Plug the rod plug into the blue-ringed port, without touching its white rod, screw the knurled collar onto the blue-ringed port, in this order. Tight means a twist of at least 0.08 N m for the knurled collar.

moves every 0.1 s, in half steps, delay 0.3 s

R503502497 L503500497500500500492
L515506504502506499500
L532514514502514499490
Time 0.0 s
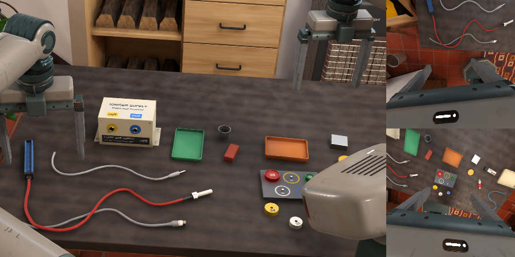C537 R584682531500600500599500515128e646631471 L436695476500600500599500516128e414639396

L559528529504526498500
L582540543505538498492
L599548551507546497500e515516548
L605550554509550496492e518516551
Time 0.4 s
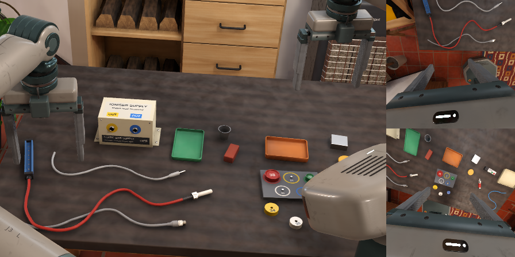C537 R584681531500600500599500515128e646631471 L441698478500600501600500508111e415640399

L605550554509550496500e522518554
L607552554508550494491e523526558
L607552554508550494500e524530559
L607550555508550494492e527532560
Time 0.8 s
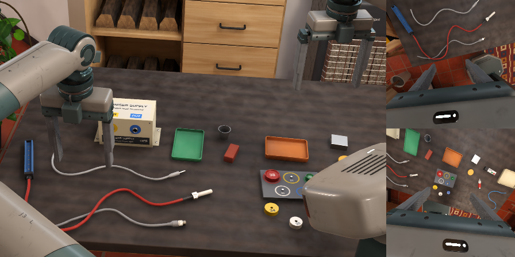C537 R584682531500600500599500515128e646630471 L456705486503600504598498482095e418640407

L607550554511550495500e529536561
L607550554511550495492e533536560
L606552552508550494500e536540561
L606554552508550494491e537544560
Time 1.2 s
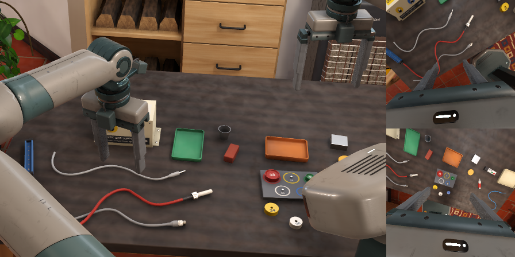C537 R584682531500600500599500515128e646630471 L475715496507599507588497453078e425643420

L601560552508550494500e539550559
L595570548511550495492e538556556
L580574539509546496500
L558576527507538497492
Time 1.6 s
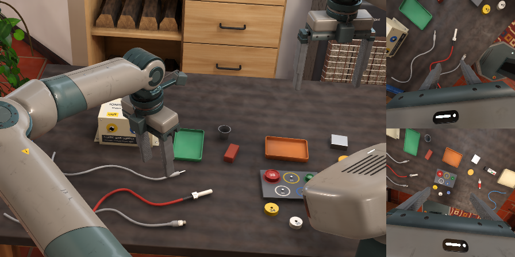C537 R584682531500600500599500515128e646630471 L494724506513599509569497427061e434648433

L533566516505524498500
L516554506
L507534501
L504518498
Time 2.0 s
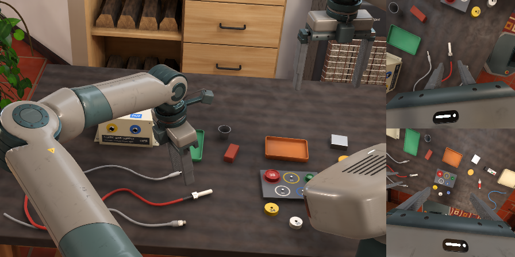C537 R584682531500600500599500515128e646630471 L507737513517598508547499412045e443656443

hold
hold
hold
hold
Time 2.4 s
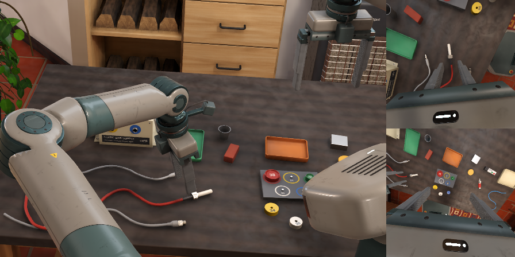C537 R584682531500600500599500515128e646630471 L508743513518598509544500410045e443661445

hold
L503500497
L505500496
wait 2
L502502499500502500489
L504512498
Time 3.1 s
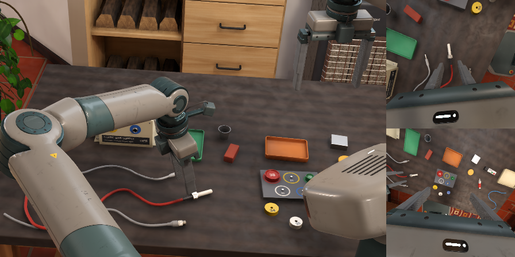C537 R584682531500600500599500515128e646631471 L508743513518598509544500410045e443661445

L504526500500500500493
L504544500e490526498
L505556502e490530498
L504556500
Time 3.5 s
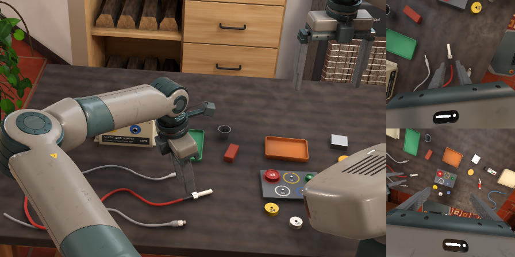C537 R584682531500600500599500515128e646631471 L508744513519598509544500410030e443662445

L504546498
L504532498
L504520498
L504512498
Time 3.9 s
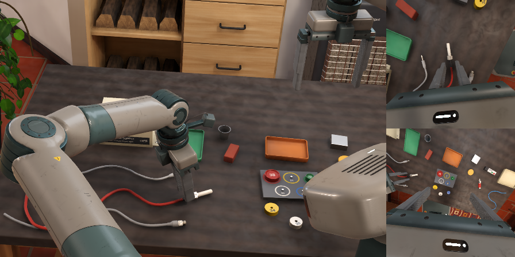C537 R584682531500600500599500515128e646630471 L508752513519598509544500410030e444665446

hold
hold
hold
L501502497
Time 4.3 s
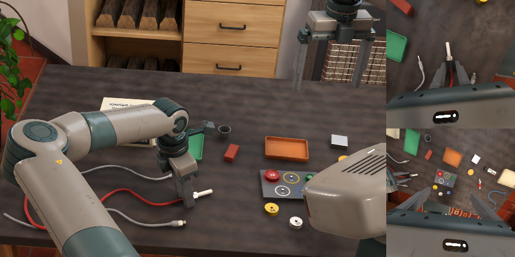C537 R584682531500600500599500515128e646630471 L509756513518598509544500410031e444668447

L501500497500502500470
hold
hold
hold
L501498497
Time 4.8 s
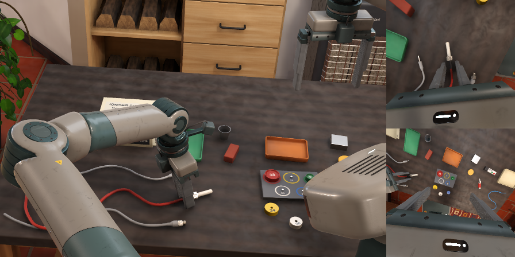C537 R584682531500600500599500515128e646630471 L509756513519598509544500410030e444668447

L498486501
L495470504500498500500
L487450510500488500500
L479436516500478500500e484470483
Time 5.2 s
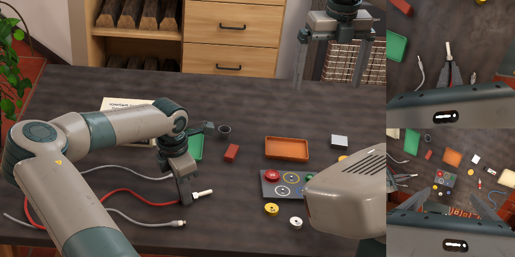C537 R584682531500600500599500515128e646630471 L508756513519598509543500410008e444668446

L465438524500466500500
L456450530500458500500
L447470534500452500500
L445484535501452502500
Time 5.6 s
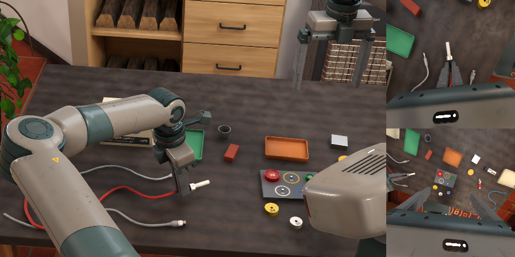C537 R584682531500600500599500515128e646630471 L506749515518598510549500413008e443664445

L452494530501458502500
L464498522501468502500
L480500513501482502500
hold
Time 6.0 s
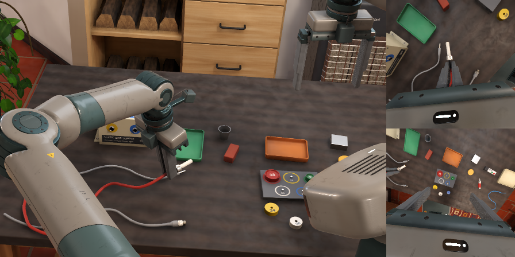C537 R584682531500600500599500515128e646630471 L497742521515598514571499429008e442660443

hold
hold
L493502505502492499500e491504495
L480502513502482499500
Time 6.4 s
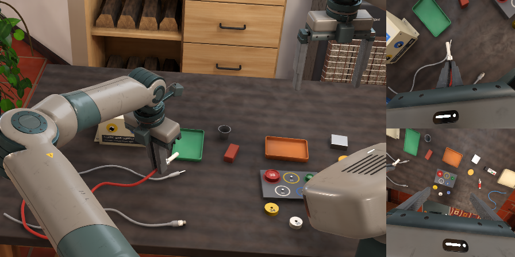C537 R584682531500600500599500515128e646630471 L492742525512598517580500441008e441660443

L463504525500470500500
L452506530500462500500
L446506537500456500500
L446506541501454502500
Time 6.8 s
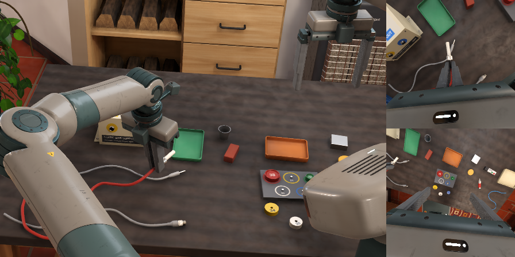C537 R584682531500600500599500515128e646630471 L489742526511598518584500446008e442659443

L448504545501454502500
L453504547501456502500
L466504546503462501500e522514521
L478504540503470501500
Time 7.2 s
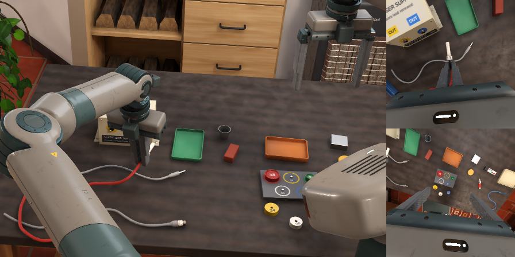C537 R584682531500600500599500515128e646630471 L479743533506598520596500471008e443660444

L490502531503480501500
L498500521
L502500510500496500500
L504498505500498500500
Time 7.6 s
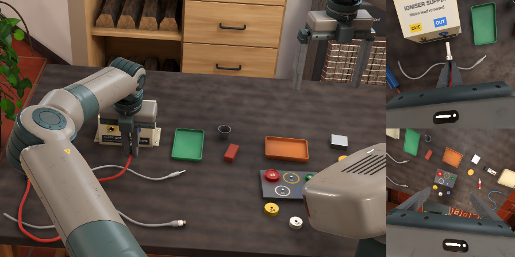C537 R584682531500600500599500515128e646630471 L473744542501598521600500493008e448661448

hold
hold
L503500497
hold
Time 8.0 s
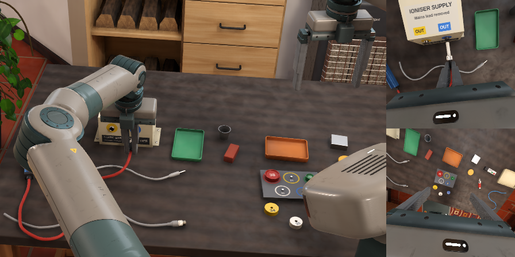C537 R584682531500600500599500515128e646630471 L473744544501598521600500496008e450662450

L503500501
L504500505
L504500509
L502500510
L502500510
L505500511
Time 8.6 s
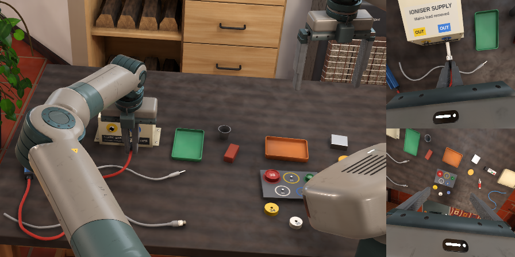C537 R584682531500600500599500515128e646630471 L473744545501598521600500496008e451663450

L505500511
L503500512
hold
hold
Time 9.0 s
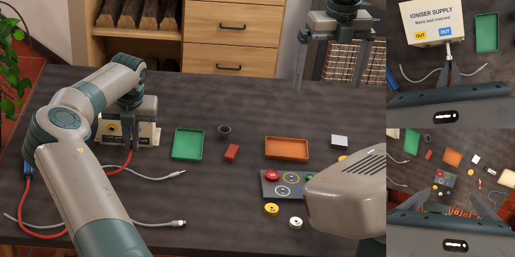C537 R584682531500600500599500515128e646630471 L473744547501598521600500496008e453664452

L502498499
hold
hold
L504500505
L504500514
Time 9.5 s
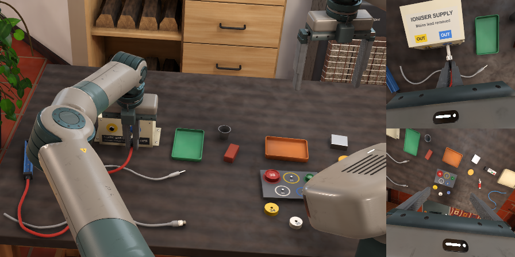C537 R584682531500600500599500515128e646630471 L473744548501598521600500496008e454664453

L504500520
L503498523
L504500524
L503500523
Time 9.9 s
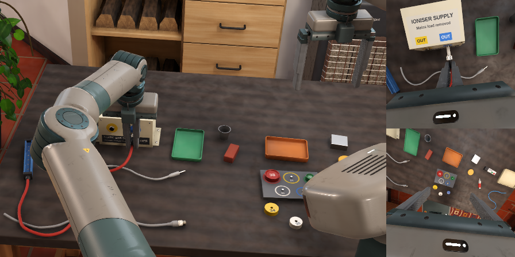C537 R584681531500600500599500515128e646630471 L473744550501598521600500496008e456665453

L503500523503498501500
L503500523
R502502499 L504500518
L503500516
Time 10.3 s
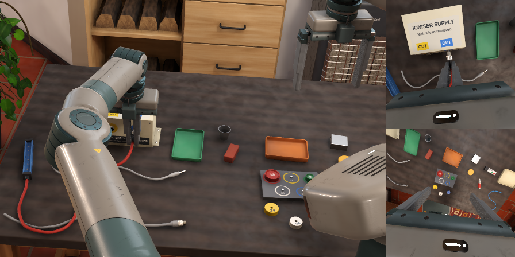C537 R584681531500600500599500515128e646630471 L473744554501598520600500496008e461667456

L503500512
L502500510
R504502498
hold
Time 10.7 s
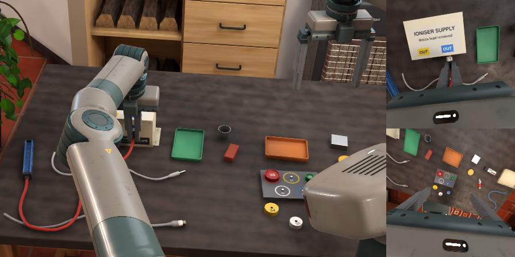C537 R584681531500600500599500515128e646630471 L474744557501598520600500497008e466669459

hold
L502500504
L502500499504500500523
L503500497
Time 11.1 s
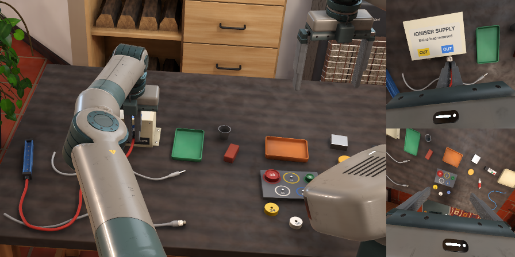C537 R584681531500600500599500515128e646631471 L474744557501598519600500497008e468670460

hold
hold
L502496495502500499500
R503500497 L503500497506500489500
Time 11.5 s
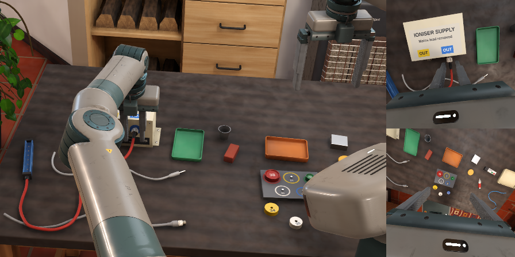C537 R584682532500600500599500515128e646631471 L474744558501598521600500496031e466669459

L503502501510500474500
L503504503517498455500e425534468
L507502506523496442500
L508500508526492434500
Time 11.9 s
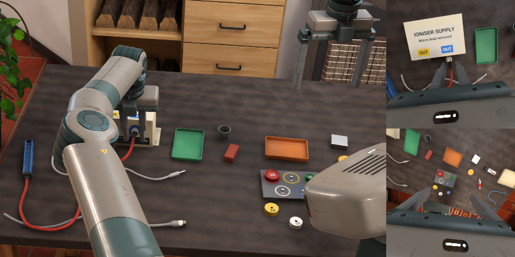C537 R584681531500600500599500515128e646630471 L474744557507597524600494496031e462670457

R503500497 L508498509527488431500
L507498510523486429500
L508498508521486428500
L506496504513490431500
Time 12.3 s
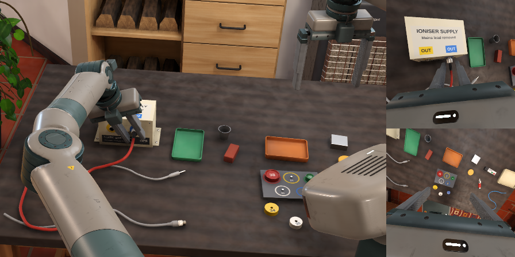C537 R584681531500600500599500515128e646631471 L475745559536586536593463497031e450676451

L505494498506494434500
L507494497501498443500
R505502498 L508496494500500454500
L510496489500502465500
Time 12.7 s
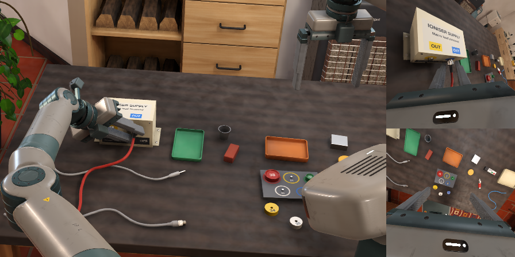C537 R584681531500600500599500515128e646631471 L475744561565560547569428498031e441692444

L512498484499502478500
hold
hold
hold
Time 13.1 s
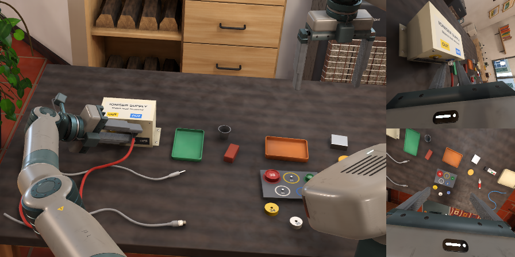C537 R584682531500600500599500515128e647631471 L476743561579539546545411498031e451702449

hold
R502502499
hold
L506498489500500500478
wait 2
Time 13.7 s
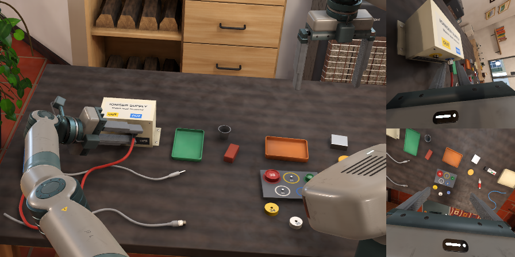C537 R584681531500600500599500515128e646631471 L476743561580538546544410498031e451702449

R504502498
L509498490
L507496490501500502500
L505498496500498511500
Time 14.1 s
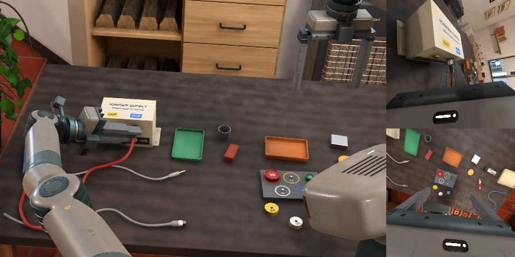C537 R584681531500600500599500515128e646631471 L476743561580538546544410498017e453702450

L502500499501498522500
L501502502503496536500
L499502503504496549500
L497504503504496559500
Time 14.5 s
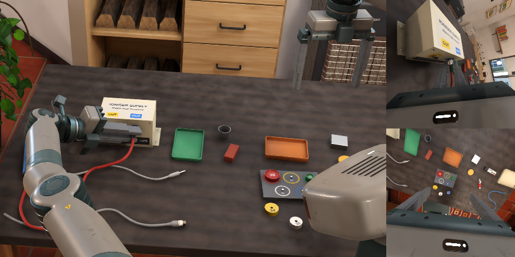C537 R584681531500600500599500515128e646631471 L476744561579541546547412498017e453702450

L497504503506498567500
L495504504505500572500
L495502504506500574500
R502502499 L495502504504502575500
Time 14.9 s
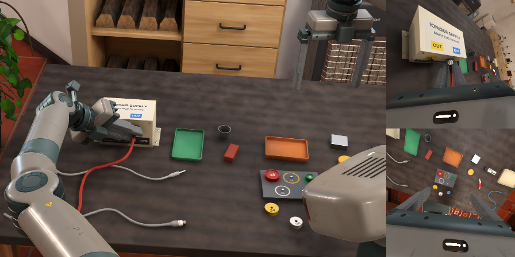C537 R584681531500600500599500515128e646631471 L475744561562563547572431498018e443695445

L497502503504502575500
L497502503504502575500
L497502503504502575500
L497500503504502575500
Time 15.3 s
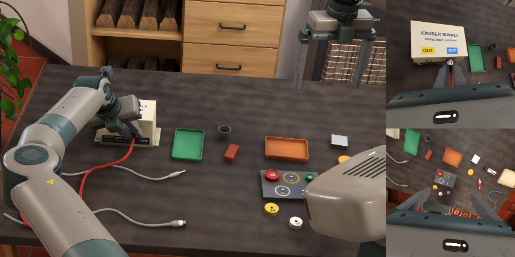C537 R584681531500600500599500515128e646631471 L474745561522585548597476497017e443676447

L496500502503502575500
L496498502503502575500e576476539
L495498502502502574500
L495498504502502574500e577516536
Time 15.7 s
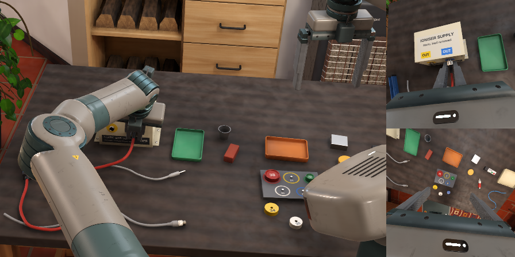C537 R584681531500600500599500515128e646631471 L473745561486585550598518497017e451668451

L495496504503502575500e569546533
L497496503502502574500e563564529
L499494503501502567500e551570521
L499496503503502556500
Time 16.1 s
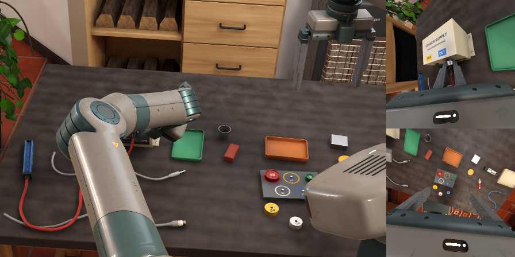C537 R584681531500600500599500515128e646630471 L472744561449569551580560498017e467664458

Re470500507 L501496502501502537500e521552508
L501498502501502522514
hold
hold
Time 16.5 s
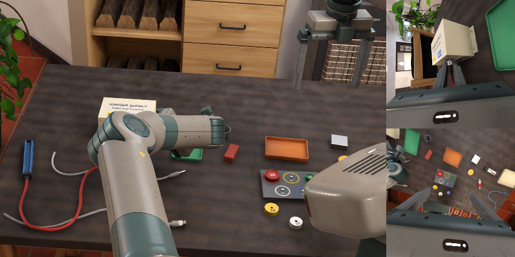C537 R584681531500600500599500515128e646630471 L472744561427543552550587499017e479675464

hold
L504500498499500498500
L502500499498500486500
L503502497499500468500
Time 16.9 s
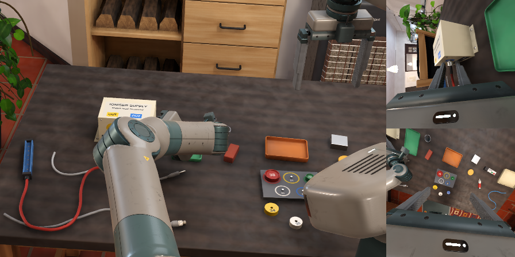C537 R584681531500600500599500515128e646631471 L472744562424539553545589499031e482678464

L503504497497500444500
L505506496498500426500
L505504498498500416500
L507502497498500411500
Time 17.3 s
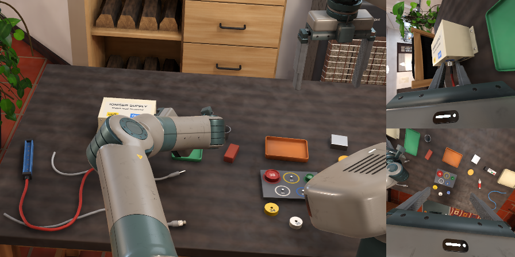C537 R584681531500600500599500515128e646631471 L472744562430548553555583498031e478677463

L510500498497500409500e387516443
L510500498497500409500e398526442
L511500500497500409500e411542447
L511498500500502410500e424558451
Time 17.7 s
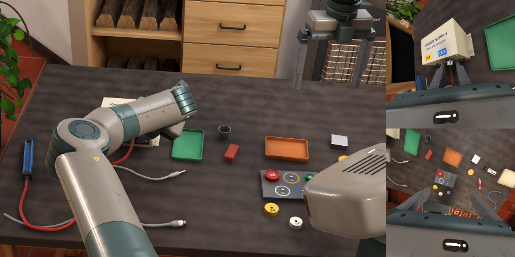C537 R584681531500600500599500515128e646631471 L472745561462577551589546497031e460674457

L508498499500500410500
L508498499500500410500
L508496499499500409500
L508496499500500410500
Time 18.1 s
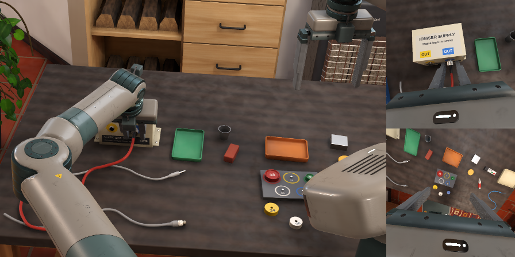C537 R584681531500600500599500515128e646631471 L474745561509587549600492497031e446679448

L507496497499500419500
L509498496499500428500
L510496493499502437500
L509498492499502448500
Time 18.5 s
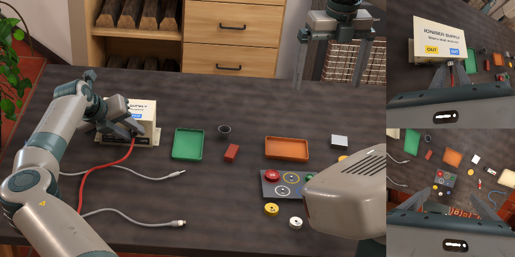C537 R584681531500600500599500515128e646631471 L475744562557567548577436498031e441696444

L510498489498502461500
L514498487498502477500
hold
hold
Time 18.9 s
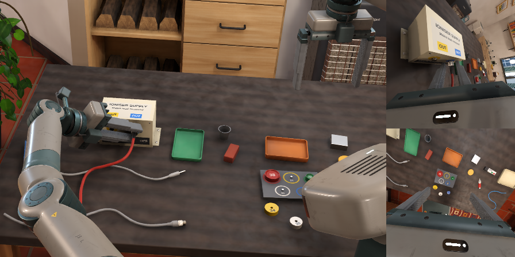C537 R584681531500600500599500515128e647631471 L475743562575546547553415498031e448702447

L509496485
hold
hold
hold
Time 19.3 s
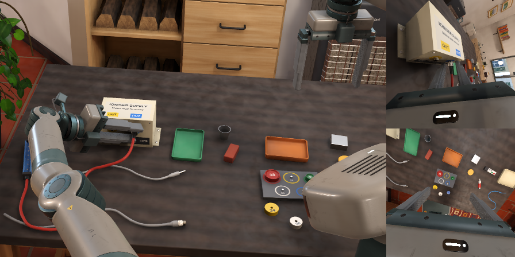C537 R584681531500600500599500515128e647631471 L476743562579541546547412498031e456702452

hold
L507496486500500500477
hold
L509496485
hold
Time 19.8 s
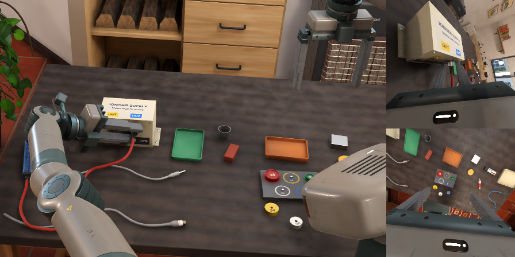C537 R584681531500600500599500515128e647631471 L476744562579541546547412498030e456701452

L508498488502498504500
L504500489502498510500
L504500489503496516500
L504500489500498520500
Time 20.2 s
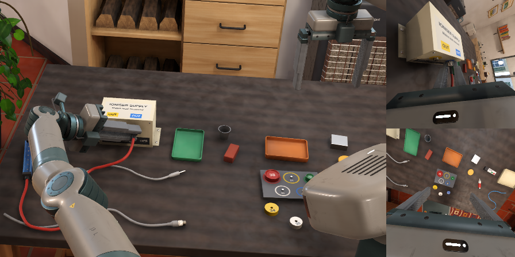C537 R584681531500600500599500515128e646631471 L476743562579541545547412498017e458701453

L502502490500498530500
L501502493500500546500
L501504493501500563500
L499504494501500572500e471440489
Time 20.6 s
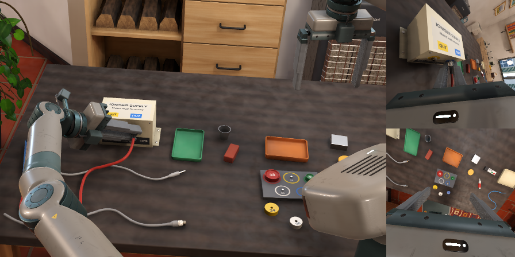C537 R584681531500600500599500515128e646631471 L475743562574548547556417498017e448703447

L499504494501500576500
L499504494501500576500
L499504494501502576500
L499504494500502574500
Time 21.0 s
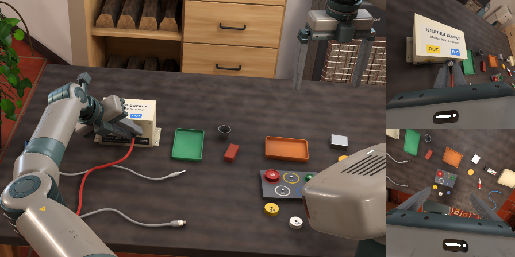C537 R584681531500600500599500515128e647631471 L475744562549572549583445498017e441696444

L499502494498502575500
L499502492498500575500e551452537
L499502492497500578500
L497502493499500577500
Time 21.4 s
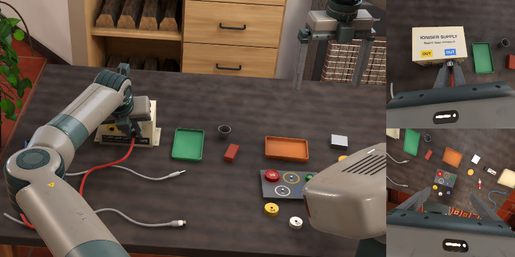C537 R584682531500600500599500515128e646631471 L474744562504586550600496498017e445681448

L497500493498500575500
L498500495498500575500
L498500495496498576500
L498498495497498578500e595520537
